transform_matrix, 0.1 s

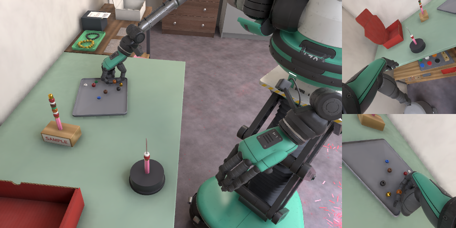R 338 -622 1, 0 1 -100, 93 -36 0, 3, tips 18 33 106, 18 59 107, 7 44 70, -9 40 62, -21 40 56. L 437 52 147, 1 -1 -100, -86 51 -1, 96, tips 15 12 123, 21 -106 124, 4 -106 125, -13 -107 122, -28 -104 102. Camera 829 191 617, -55 -54 -64, -72 69 5
right matrix: 0.362 0.932 -0.001 0.338 0.932 -0.362 0.009 -0.622 0.008 -0.005 -1.000 0.001; gripper: 0.003; thumb: 0.018 0.033 0.106; index: 0.018 0.059 0.107; middle: 0.007 0.044 0.070; ring: -0.009 0.040 0.062; little: -0.021 0.040 0.056
left matrix: -0.506 -0.862 0.006 0.437 -0.862 0.506 -0.008 0.052 0.004 -0.009 -1.000 0.147; gripper: 0.096; thumb: 0.015 0.012 0.123; index: 0.021 -0.106 0.124; middle: 0.004 -0.106 0.125; ring: -0.013 -0.107 0.122; little: -0.028 -0.104 0.102

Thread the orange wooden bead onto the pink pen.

right matrix: 0.361 0.932 -0.001 0.338 0.932 -0.361 0.009 -0.622 0.008 -0.004 -1.000 0.001; gripper: 0.000; thumb: 0.018 0.037 0.105; index: 0.019 0.055 0.106; middle: 0.007 0.044 0.067; ring: -0.010 0.040 0.059; little: -0.021 0.039 0.054
